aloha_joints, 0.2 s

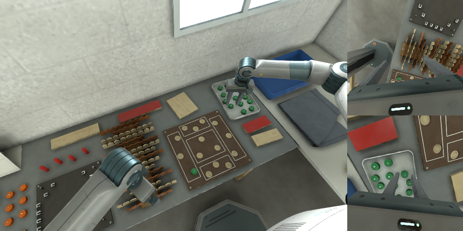R joints 87 37 -96 88 -92 82 -104, 671 -230 47, 0 1 -100, 43 90 1, 42. L joints 114 73 -97 135 105 -96 -3, 405 360 218, 0 0 -100, 90 43 0, 128. Torso joints 719. Base. Camera 245 292 880, 50 -19 -85, -41 -91 -3
[1.982, 1.274, -1.695, 2.349, 1.841, -1.676, -0.048, 1.00, 1.524, 0.646, -1.675, 1.531, -1.600, 1.426, -1.808, 0.33, 0.719, 0.000, 0.000, 0.000]

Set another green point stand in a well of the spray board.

[1.982, 1.274, -1.695, 2.349, 1.841, -1.676, -0.047, 1.00, 1.522, 0.643, -1.680, 1.526, -1.608, 1.425, -1.804, 0.33, 0.719, 0.000, 0.000, 0.000]
